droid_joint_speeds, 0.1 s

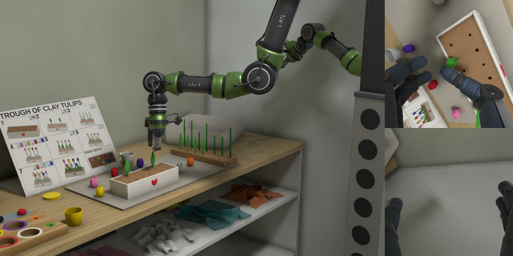R joints 4 -12 130 0 -75 0, 572 -253 412, 99 -7 -12, 12 0 99, 126, tips 0 -75 146, 12 74 147, -12 74 147. L joints 34 11 80 -14 -97 -62, 485 462 132, 38 -18 -91, -80 42 -42, 16, tips 0 -1 141, 12 -37 146, -12 -31 147. Torso joints 816. Base. Camera -872 1472 611, 73 -64 -23, -66 -75 0

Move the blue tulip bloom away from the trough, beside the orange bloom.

[0.00, 0.00, 0.00, 0.00, 0.00, 0.00, 0.00, 0.000, 0.000, 0.000, 0.000, 0.000, 0.000, 0.000, 0.000, 0.000, 0.00, 0.01, 0.09, 0.05, 0.01, 0.46, 0.68, 0.000, 0.076, 0.004, 0.000, -0.020, 0.000, 0.000, -0.017, 0.000, 0.000, 0.000, 0.000, 0.00]
